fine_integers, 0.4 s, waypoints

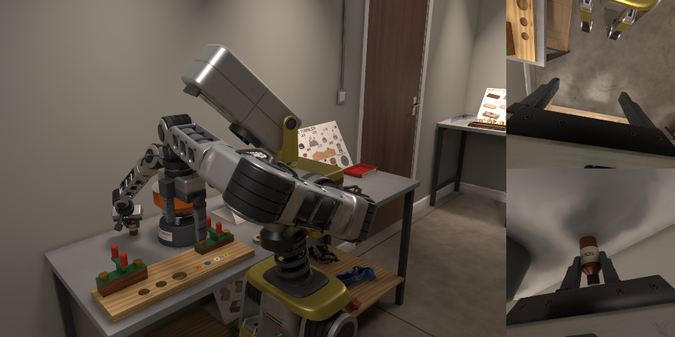R 68 -827 46, -34 -48 -81, 81 -58 0, 32. L 276 -37 391, 0 0 -100, 0 100 0, 110. Base. Camera 677 658 773, -62 -72 -31, -75 66 -3
6808,-82687,4562,24450,12546,-7936,3229,27630,-3738,39126,30,-31408,42,11000,0,0,0

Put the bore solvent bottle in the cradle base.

8215,-80747,9005,24505,12804,-7370,2231,27632,-3736,39127,31,-31408,42,11000,-5,1,0
